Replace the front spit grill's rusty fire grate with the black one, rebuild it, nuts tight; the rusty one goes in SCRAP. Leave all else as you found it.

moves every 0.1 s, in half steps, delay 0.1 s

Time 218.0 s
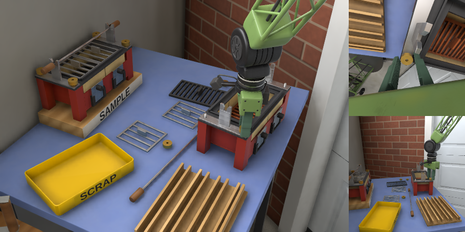C537 R547672456500600500513500599034e569522384

R500500500500580500500
R500500500500580500500
R500500500500580500500
R500500500500578500500
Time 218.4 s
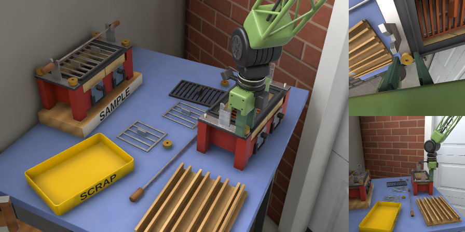C537 R547672456500600500568500573034e569522384

R500500500500550500500
R500500500500518500500
hold
R500500500500500500466
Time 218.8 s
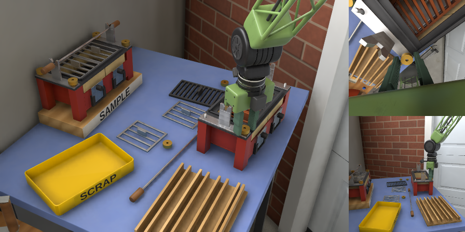C537 R547672456500600500587500549034e569522384

hold
hold
hold
hold
